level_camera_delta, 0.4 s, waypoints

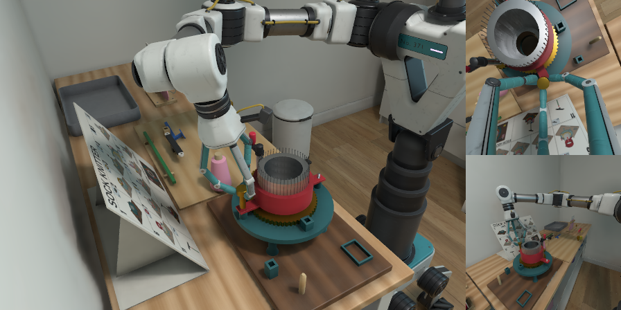R -6 484 552, 19 98 10, -49 19 -85, 25, tips 0 -20 199, 17 9 199, -15 8 197. Base. Camera 648, -3 58 81, 100 5 0

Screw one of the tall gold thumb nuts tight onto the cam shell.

R500503500499497500499t500500501i498499500m500501501 B500499500
